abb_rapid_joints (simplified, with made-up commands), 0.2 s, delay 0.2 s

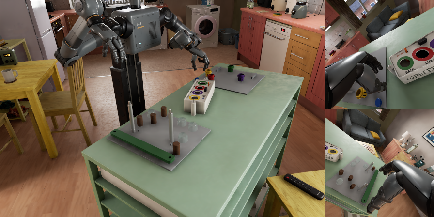R joints -21 66 60 130 85 -97 15, 374 -477 1227, 0 0 -100, 100 0 0, 96, tips 17 -13 122, 29 106 123, 6 107 125, -18 107 121. L joints 26 47 -57 140 7 -112 95, 433 125 997, 4 1 -100, -90 -44 -4, 39, tips 17 -19 124, 26 -75 125, 6 -74 124, -13 -40 66. Torso joints 723. Base. Camera 1159 -1085 1512, -57 66 -49, 77 63 -5
T_ROB_R: MoveAbsJ [-21.2,65.7,60.1,130.4,84.9,-97.4,15.2], v10, fine, tool0;
T_ROB_R: g_MoveTo 96.0;
T_ROB_R: Set_thumb [16.8,-12.7,121.9];
T_ROB_R: Set_index [29.1,106.0,123.5];
T_ROB_R: Set_middle [5.6,107.0,124.6];
T_ROB_R: Set_ring [-18.0,106.8,121.1];
T_ROB_L: MoveAbsJ [25.8,46.6,-56.8,140.2,7.3,-111.6,94.9], v10, fine, tool0;
T_ROB_L: g_MoveTo 39.2;
T_ROB_L: Set_thumb [16.6,-18.8,123.5];
T_ROB_L: Set_index [26.0,-74.6,124.8];
T_ROB_L: Set_middle [5.6,-74.5,124.5];
T_ROB_L: Set_ring [-13.1,-40.2,66.3];
Set_torso [722.7];
Set_base [0.0,0.0,0.0];

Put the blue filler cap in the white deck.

T_ROB_R: MoveAbsJ [-21.2,65.8,60.1,130.4,84.9,-97.4,15.2], v10, fine, tool0;
T_ROB_L: MoveAbsJ [-4.3,33.4,-41.9,143.7,-16.2,-107.3,71.5], v800, fine, tool0;
T_ROB_L: g_MoveTo 38.9;
T_ROB_L: Set_thumb [16.6,-18.6,123.5];
T_ROB_L: Set_index [26.2,-74.6,124.8];
T_ROB_L: Set_middle [5.6,-74.5,124.4];
T_ROB_L: Set_ring [-13.2,-40.0,66.2];
